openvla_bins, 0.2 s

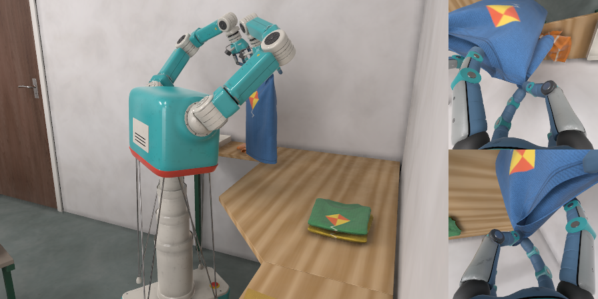R 196 -331 1561, 43 80 41, 79 -55 25, 0, tips 0 -9 122, 76 0 121, 0 3 119, -75 0 122. L 109 -387 1699, 44 81 39, -89 46 5, 0, tips 0 8 121, 75 0 122, 0 -4 119, -83 0 119. Base. Camera 564, 0 -96 -28

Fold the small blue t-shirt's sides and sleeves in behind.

128 128 128 128 128 128 0 128 128 128 128 128 128 128 128 128 128 128 128 128 128 128 128 128 128 0 128 128 128 128 128 128 128 128 128 128 128 128 140 132 103
